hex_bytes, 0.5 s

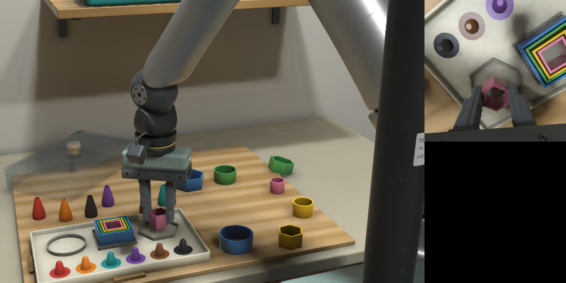R -95 487 952, 0 100 -1, -98 0 18, 29. Base. Camera 537, 0 35 94, 100 0 0

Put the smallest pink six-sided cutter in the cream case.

8007FF8747F1804801987800800800
